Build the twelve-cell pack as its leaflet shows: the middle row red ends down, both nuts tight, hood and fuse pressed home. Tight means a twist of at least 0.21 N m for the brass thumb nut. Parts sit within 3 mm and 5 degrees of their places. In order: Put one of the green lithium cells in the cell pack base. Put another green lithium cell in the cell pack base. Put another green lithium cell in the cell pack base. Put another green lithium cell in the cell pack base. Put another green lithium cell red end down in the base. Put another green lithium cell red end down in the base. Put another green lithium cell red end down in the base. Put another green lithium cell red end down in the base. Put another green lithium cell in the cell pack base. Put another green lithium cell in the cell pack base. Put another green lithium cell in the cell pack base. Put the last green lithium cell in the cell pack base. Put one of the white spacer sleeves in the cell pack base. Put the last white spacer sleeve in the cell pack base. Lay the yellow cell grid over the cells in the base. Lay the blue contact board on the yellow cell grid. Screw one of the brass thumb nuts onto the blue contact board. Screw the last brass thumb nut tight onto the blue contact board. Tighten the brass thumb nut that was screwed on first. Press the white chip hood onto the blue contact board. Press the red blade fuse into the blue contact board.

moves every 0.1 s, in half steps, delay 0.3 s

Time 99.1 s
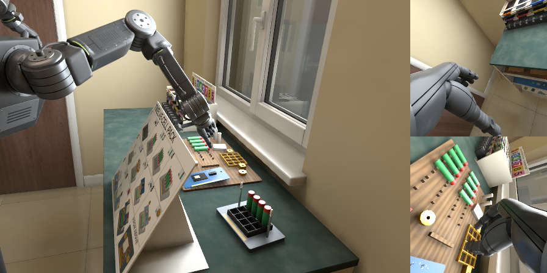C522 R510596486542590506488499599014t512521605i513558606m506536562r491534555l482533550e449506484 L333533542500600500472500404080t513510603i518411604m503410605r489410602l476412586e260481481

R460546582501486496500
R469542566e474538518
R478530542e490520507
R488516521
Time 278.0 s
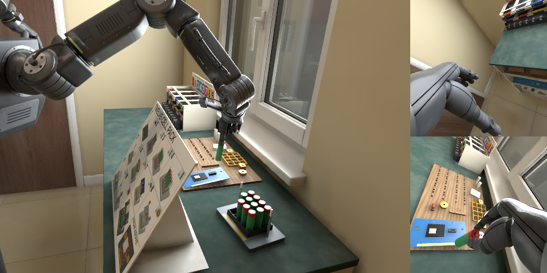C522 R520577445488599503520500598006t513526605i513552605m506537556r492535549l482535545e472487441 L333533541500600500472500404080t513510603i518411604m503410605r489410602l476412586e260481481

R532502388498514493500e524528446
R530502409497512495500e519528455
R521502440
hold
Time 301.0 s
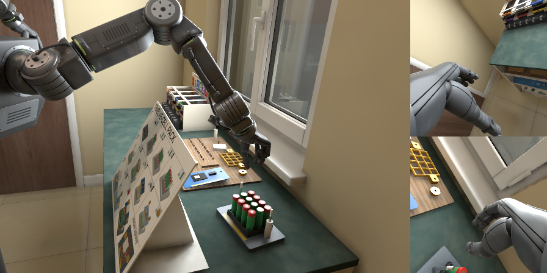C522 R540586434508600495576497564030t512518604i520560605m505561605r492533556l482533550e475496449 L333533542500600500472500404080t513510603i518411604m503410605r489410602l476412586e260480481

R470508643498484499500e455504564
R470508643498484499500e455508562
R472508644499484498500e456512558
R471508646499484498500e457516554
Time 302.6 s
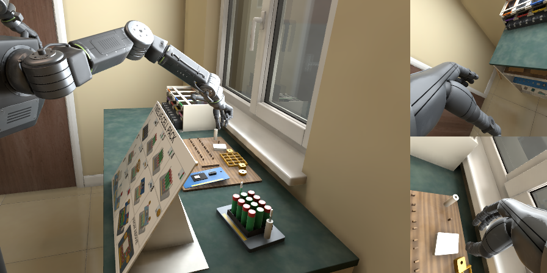C522 R524593526514599491549501587030t512518604i520560605m505561605r492533556l482533550e447512487 L333533542500600500472500404080t513510603i518411604m503410605r489410602l476412586e260481481

R487538567
R493526540
hold
hold
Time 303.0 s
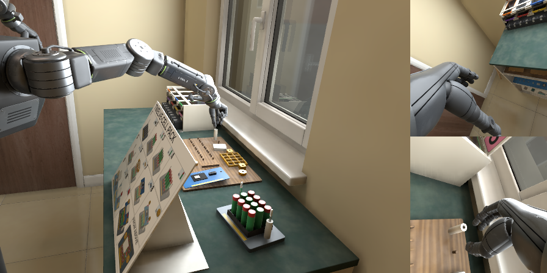C522 R520598544515598491546501589030t512518604i520560605m505561605r492533556l482533550e446526489 L333533542500600500472500404080t513510603i518411604m503410605r489410602l476412586e260481481

hold
R499498496
hold
hold
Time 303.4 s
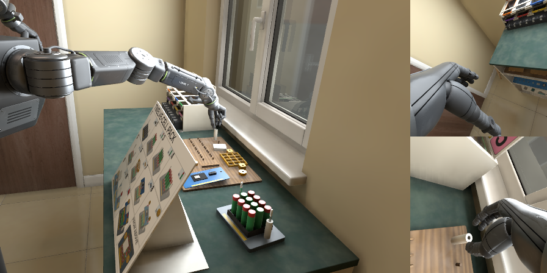C522 R520601548515598492545501589030t512518604i520560605m505561605r492533556l482533550e448532489 L333533542500600500472500404080t513510603i518411604m503410605r489410602l476412586e260481481

hold
R500510494
R500520492
R503528490
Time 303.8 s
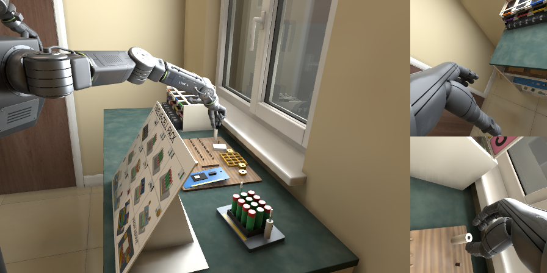C522 R520601548515599492545500589030t512518604i520560605m505561605r492533556l482533550e448532489 L333533542500600500472500404080t513510603i518411604m503410605r489410602l476412586e260481481

R502528492
R500520494
hold
R499502498
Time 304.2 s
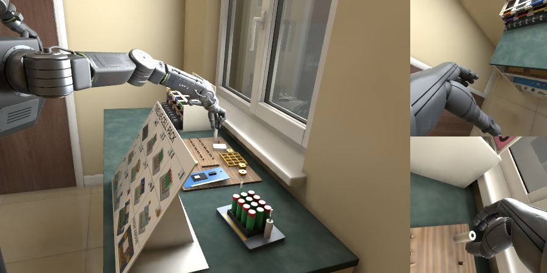C522 R520604547515599492545500589030t512518604i520560605m505561605r492533556l482533550e448534488 L333533542500600500472500404080t513510603i518411604m503410605r489410602l476412586e260481481

hold
hold
hold
hold
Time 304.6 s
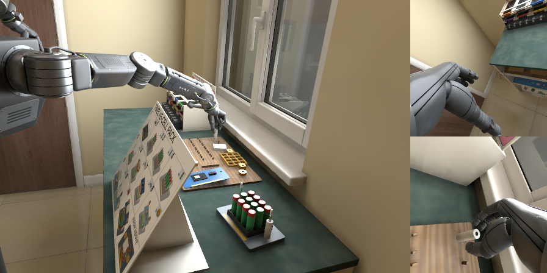C522 R520606547515599492545500589030t512518604i520560605m505561605r492533556l482533550e449535488 L333533542500600500472500404080t513510603i518411604m503410605r489410602l476412586e260481481

hold
R499498496
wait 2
R499498496t500503500i499497500m500497500
Rt500505500i499495500m500495500
Ri500495500m500495500
Rt500504500i500495500m500495500
Rt500504500i500495500m500495500
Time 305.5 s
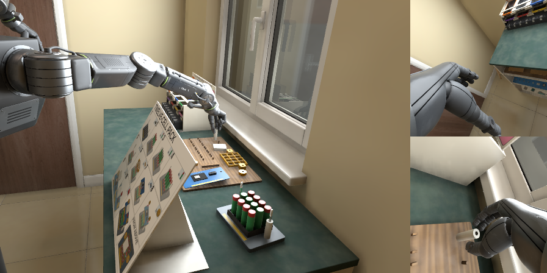C522 R520606547515599492545500589027t512520604i520559605m505559605r492533556l482533550e449536488 L333533542500600500472500404080t513510603i518411604m503410605r489410602l476412586e260481481

Rt500504500i500495500m500495500
Rt500504500i500495500m500495500
Rt500504500i500495500m500495500
Rt500499500i500500499m500495500
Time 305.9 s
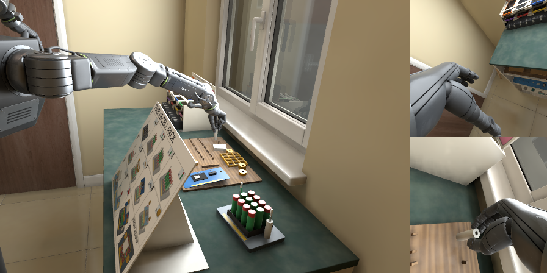C522 R520606547515599492545500589015t512525604i520552605m505553605r492533556l482533550e449536488 L333533542500600500472500404080t513510603i518411604m503410605r489410602l476412586e260481481

Rt500502499i500499499m500498499
Rt501507498i499496499r500500499
Rt501510497i499495499m500499498r500500497l500500498
Rt501508498m500498499
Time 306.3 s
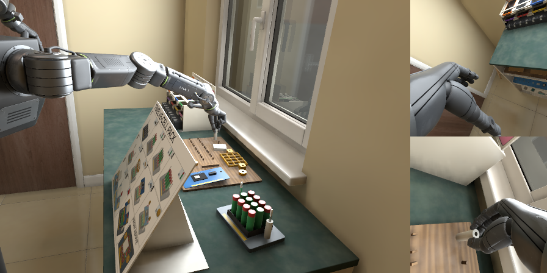C522 R520606547515598492545500589011t512525605i520550605m505548606r492533556l482533550e449535488 L333533542500600500472500404080t513510603i518411604m503410605r489410602l476412586e260481481

Rr500500497
Rr500500498l501500498
Rr500500498
hold
Rr500501498l500500498
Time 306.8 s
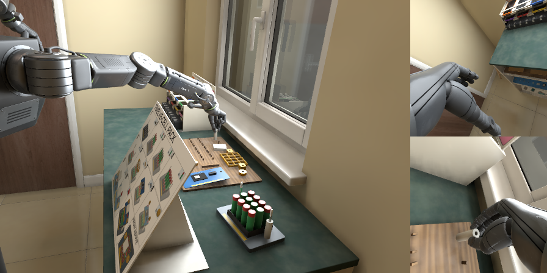C522 R520606547515599492545500589009t512527604i520550606m505548605r492533553l482533548e449536488 L333533542500600500472500404080t513510603i518411604m503410605r489410602l476412586e260481481

hold
R499496496
R499482496
R500462494
R500440477500502500500e487440509 Le503498503
R502424455500504500500
R505420423500506500500
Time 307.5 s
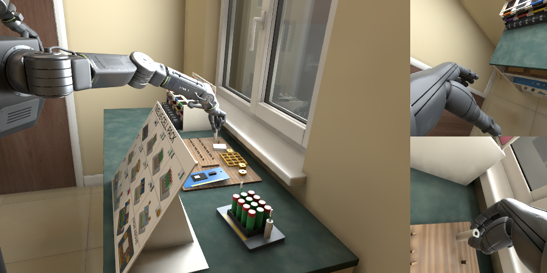C522 R520606547515599492545500589009t512527604i520550606m505548605r492534550l482533545e449535488 L333533542500600500472500404080t513510603i518411604m503410605r489410602l476412586e260481481

R507424396500508500500i499494498m500497499r500501499l500501499
R509438374500510500500t501508498
R510452362499510502500t501509498i499493498r500501499e496406478
R512464356498510501500r500501498l500501499e506418471
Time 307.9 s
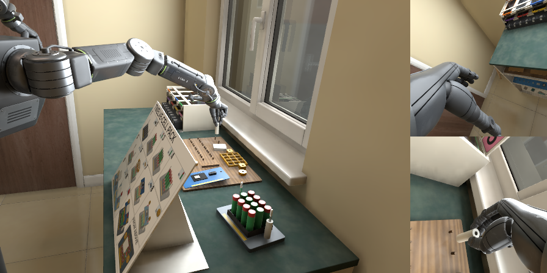C522 R521595541515598492547500588009t512527604i520550606m505548605r492534550l482533545e446523489 L333533542500600500472500404080t513510603i518411604m503410605r489410602l476412586e260480481

R511472351498510501500e511430468
R511476351498510501500e516440467
R512478349498510501500e520450466
R514480350499510502500e525458463
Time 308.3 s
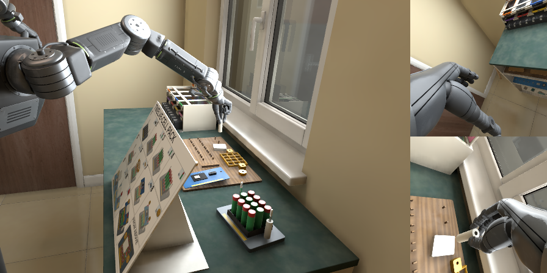C522 R523587524515599492551499586008t512528604i520549606m505548605r492535549l482534544e445507487 L332533542500600500472500404080t513510603i518411604m503410605r489410602l476412586e260480481

R514484350499510502500e529466463
R514488350500510500500e534472460
R514490348498510499500e539476457
R514494348498510499500e544482454
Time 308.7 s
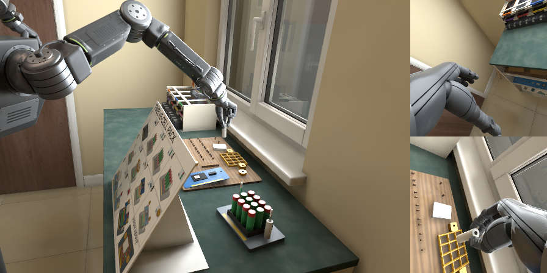C522 R525583498514599491556500583008t512528604i521549606m505548605r492536547l482535543e448498481 L333533542500600500472500404080t513510603i518411604m503410605r489410602l476412586e260480481

R514494350499510502500e549488452
R514498350499510502500e552492448
R514498350499508502500t502507498m500499499e555498445
R513500352498508499500t502506499i498494498m500499500e556502441
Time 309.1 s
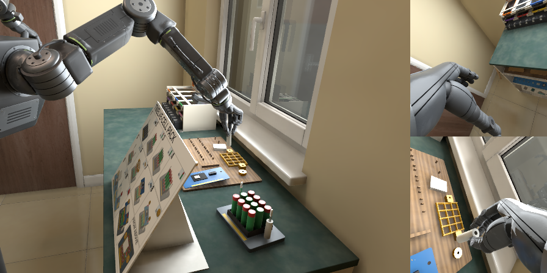C522 R528581474514598490560500580008t512528604i521549606m505548605r492536547l482535543e454493474 L333533542500600500472500404080t513510603i518411604m503410605r489410602l476412586e260481481

R512500354498508499500r500500501l501499501e555504437
R513502358500510500500t502508498i498493498
R512504364500510500500t502509497i499493497m500498499
R509506380500510500500i499492497r500500499l500501499
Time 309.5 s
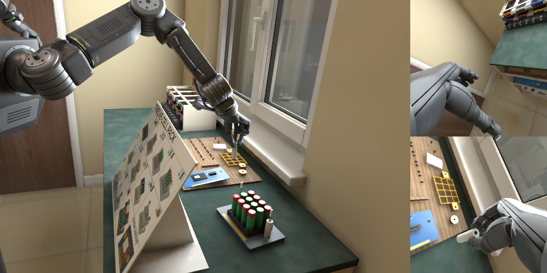C522 R530581451513599489564500577008t512528605i521549606m505548605r492536547l482535543e462492465 L333533542500600500472500404080t513510603i518411604m503410605r489410602l476412586e260480481

R508508400498508499500
R504506435
R502502465
Rt502506499i498494498m500499500
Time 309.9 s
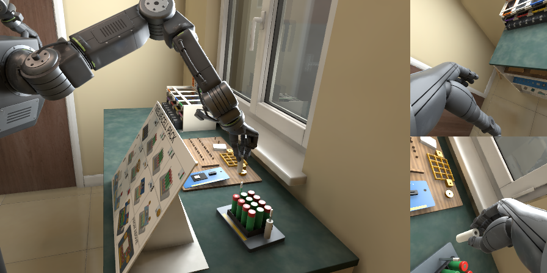C522 R533582429512599489568500574008t512528605i521549605m505548605r492536548l482535544e471494455 L333533541500600500472500404080t513510603i518411604m503410605r489410602l476412586e260480481

Rr500500501l500499501
hold
Rt502507498m500500499
R499500498
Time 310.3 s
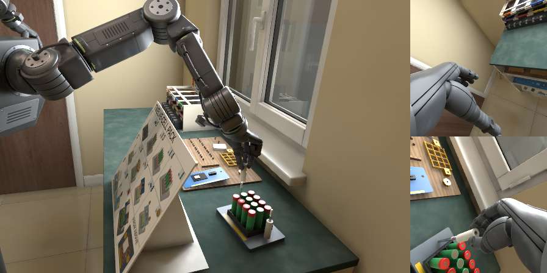C522 R533583421512599488569500572008t512528605i521549605m505548605r492536547l482535543e474496451 L333533542500600500472500404080t513510603i518411604m503410605r489410602l476412586e260480481

R501504498505502504500
R500510500509502507500
R500516500509502507500
R500522500e511508482
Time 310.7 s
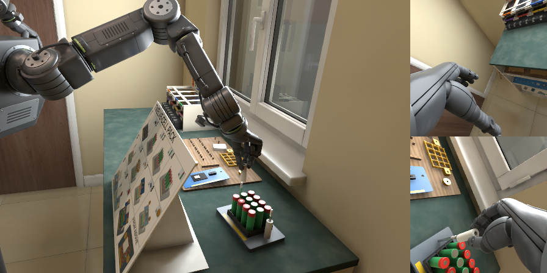C522 R533583421512598488569501572009t513527605i520549606m505548605r492536548l482534544e474496451 L333533542500600500472500404080t513510603i518411604m503410605r489410602l476412586e260480481

R498532499
R499546498
R499558498t502507498m500497499
R499562498t502508498
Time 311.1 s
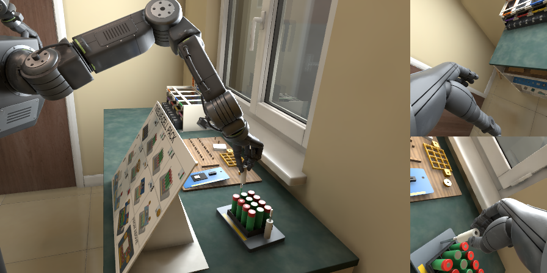C522 R534585421509599491570500571009t513528605i520549606m505548605r492536548l482534544e476497449 L333533541500600500472500404080t513510603i518411604m503410605r489410602l476412586e260480481

R499566498t502509498i499493498
R499566498r499500499l500501499
R499558498i498492497e519530478
R498548499
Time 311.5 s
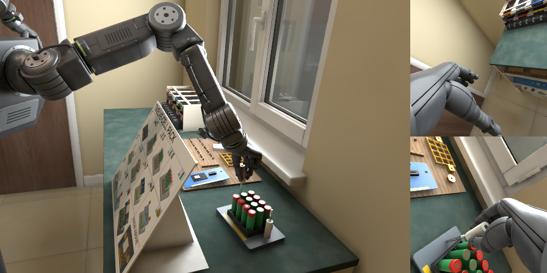C522 R534592421509599492570500571007t512528604i520549605m505546604r492536548l482534544e478501447 L333533542500600500472500404080t513510603i518411604m503410605r489410602l476412586e260480481

R498532499
Rt503507498i499493498
Rt503506498i499494498m500501500r500500501l501499501
hold
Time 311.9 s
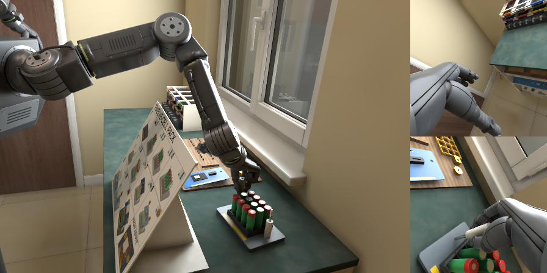C522 R534603421508599492570500571007t512528605i520549606m505546604r491536547l481535543e481506443 L333533542500600500472500404080t513510603i518411604m503410605r489410602l476412586e260481481

Rt502506498
hold
hold
hold
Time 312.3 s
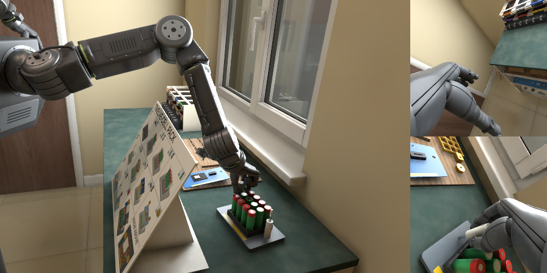C522 R534605421509599492570500571008t513527605i520549606m505547604r491535548l482535544e482507443 L333533542500600500472500404080t513510603i518411604m503410605r489410602l476412586e260480481

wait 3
R498496499t501503499i500497499
Rt500501500i500499500
Rt500499500i500501500m500501500
Rt500498500i499502500m500502500
Rt500498500i500503500m500503500
Rt500497500i500503500m500503500
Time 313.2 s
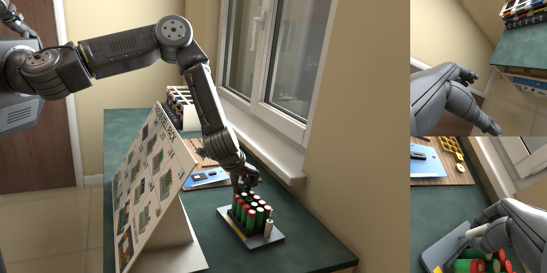C522 R534605421509599492570500571009t512527605i521550606m505547604r491536548l482534544e482507443 L333533542500600500472500404080t513510603i518411604m503410605r489410602l476412586e260480481

Rt500497500i500505500m500507501r500499502l500499502
Rr500498503l500499503
Rr501498503
R498492499m500502500r501498503
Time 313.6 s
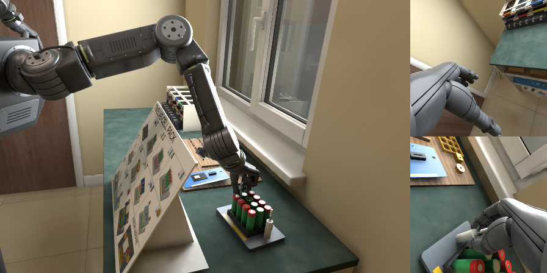C522 R534605421509599492570500571015t512524605i520553606m505550604r491536548l482534544e482507443 L333533542500600500472500404080t513510603i518411604m503410605r489410602l476412586e260480481

R498468499t501494500i500506500m500507500r500500502l500500501
R498440501t501488500i500512500m500512500r500500502l500500501
R496414507t500484500i500516500m500516500r500501503l501499503
R496402520502502501500t500482500i500517500m500517500r500500502l500500501
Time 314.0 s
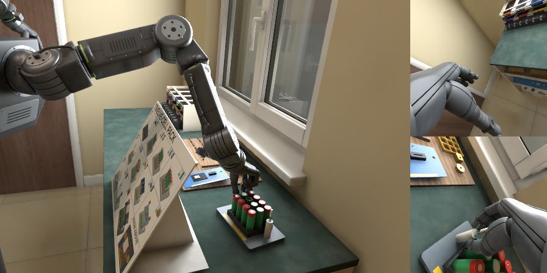C522 R534605421509599492570500571022t512522605i520556606m505556605r492533552l482533547e482507443 L333533542500600500472500404080t513510603i518411604m503410605r489410602l476412586e260480481

R498416549502506501500t500482500i500517500m500518500l500500501e456446546
R501440584501512502500t500485499i500514499m500515500l500500501e451454555
R502466609503516503500r500501500
R502484625503518503500
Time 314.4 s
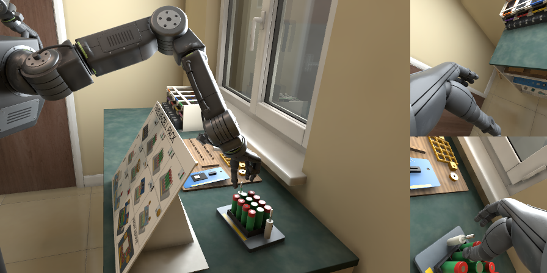C522 R534593422509599492570500571055t512506605i520574606m505573605r492533555l482533549e478501447 L333533542500600500472500404080t513510603i518411604m503410605r489410602l476412586e260480481

R500500631505520504500
R500512631505524504500e457502563
R500524631505528504500e463512558
R501532627507530504500e468520553
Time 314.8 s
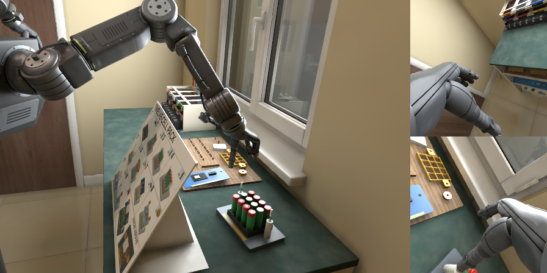C522 R534586437507599492575500566081t512491604i520587605m505588605r492534555l482533550e470495457 L333533542500600500472500404080t513510603i518411604m503410605r489410602l476412586e260480481

R502542625507534504500e474528549
R502548623509536505500e482536543
R502552619509536505500e487542538
R501554613508532502500e486552542
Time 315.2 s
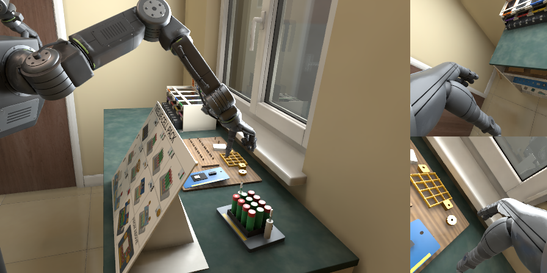C522 R535589456504600494583500556081t512491604i520587605m505588605r492534555l482533550e464496466 L333533542500600500472500404080t513510603i518411604m503410605r489410602l476412586e260480481

R502554604506526502500e483562545
R499554598506520502500e483570545
R499552585e484574541
R499546568e484566533
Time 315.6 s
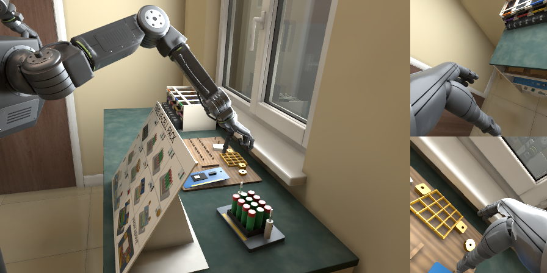C522 R535598478500600498593501537081t512491604i520587605m505588605r492534555l482533550e461502473 L333533542500600500472500404080t513510603i518411604m503410605r489410602l476412586e260480481

R500530544
R500516523501500498500
hold
hold
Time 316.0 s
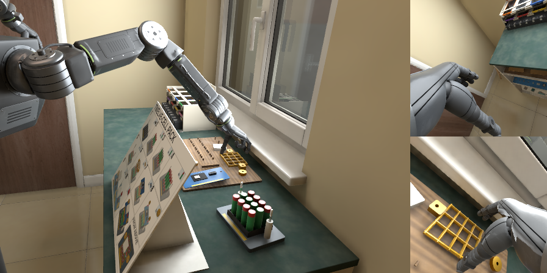C522 R535606493499600500596501529081t512491604i520587605m505588605r492534555l482533550e459513479 L333533542500600500472500404080t513510603i518411604m503410605r489410602l476412586e260481481

hold
hold
R499514496e495524509
R497528495e491544516
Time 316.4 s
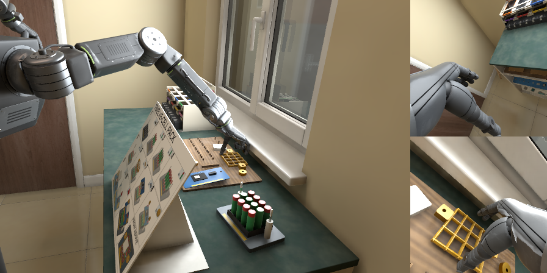C522 R535608496499600500596501528081t512491604i520587605m505588605r492534555l482533550e458516481 L333533542500600500472500404080t513510603i518411604m503410605r489410602l476412586e260481481

R497538495e489554518
R499536496499500498500e487550515
R499526498
R499512498
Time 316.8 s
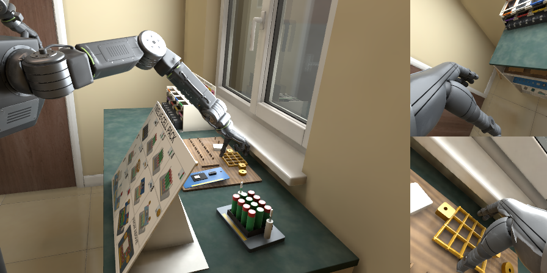C522 R535610496499600500596501529081t512491604i520587605m505588605r492534555l482533550e457519482 L333533542500600500472500404080t513510603i518411604m503410605r489410602l476412586e260480481

hold
hold
hold
Rt500505501i500497501m500497500
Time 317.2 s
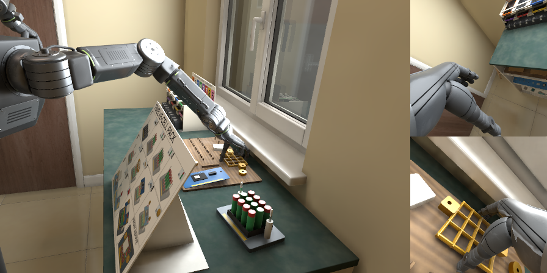C522 R535615495500600499596500529081t512491604i520587605m505588605r492534555l482533550e456525484 L333533542500600500472500404080t513510603i518411604m503410605r489410602l476412586e260481481

Rt500507501i500495501m500495500
Rt500506500i500496500m500495500
Rt500503500i500502499m500495500
Rt500505501i500500501m500497500
Rt500514502i499493502m500492500r500500498l500500498
Rt501524501i499488503m500487500l501500498
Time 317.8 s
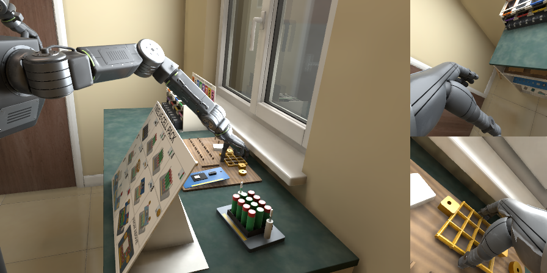C522 R535615495500600499596500529076t513496604i520584606m505585605r492534555l482533550e456525484 L333533542500600500472500404080t513510603i518411604m503410605r489410602l476412586e260481481

Rt501524501i499488502m500486500r500500498
Rt501524500i499487502m500485500r500500498l501501498
Rr500500498
Rr500500498l500500498
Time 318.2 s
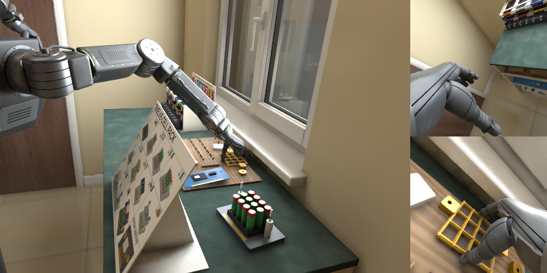C522 R535615495500600499596500529073t513499605i520584606m505584605r492534554l482533549e456525484 L333533542500600500472500404080t513510603i518411604m503410605r489410602l476412586e260481481

Rt501525500i500489502r500500498l500500498
hold
Rr500500498l500500498
hold
R499496498r499501498l500501498
R499480498e493492504
R498458493e485480508
